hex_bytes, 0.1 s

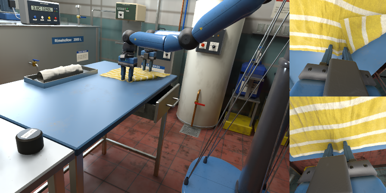R 48 320 1328, 0 100 0, -91 0 42, 36. L -71 320 1060, 0 100 0, 91 0 -41, 35. Base. Camera 1194, 4 37 93, 100 -10 0

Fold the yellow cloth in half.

8008008007FA7FB800B32800800800800800800B71800800800
